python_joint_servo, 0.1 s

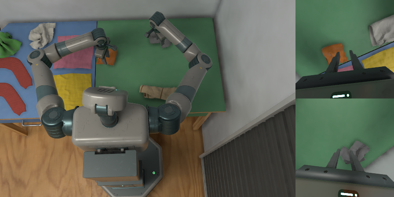R joints 63 33 -60 89 56 -104 -75, 692 -257 924, 12 -12 -99, 87 50 4, 40. L joints 70 27 -78 103 72 -96 -35, 577 91 907, 0 0 -100, -95 31 0, 40. Torso joints 760. Base. Camera -215 -135 2357, 34 -2 -94, -3 -100 1
right.servo_j([1.093, 0.572, -1.039, 1.556, 0.981, -1.807, -1.305])
right.gripper.move(0.040)
left.servo_j([1.214, 0.467, -1.365, 1.793, 1.264, -1.673, -0.606])
left.gripper.move(0.040)
torso.move(0.760)
base.move(0.000, 0.000, 0.000)

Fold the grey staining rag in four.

right.servo_j([1.075, 0.559, -1.014, 1.526, 0.967, -1.817, -1.175])
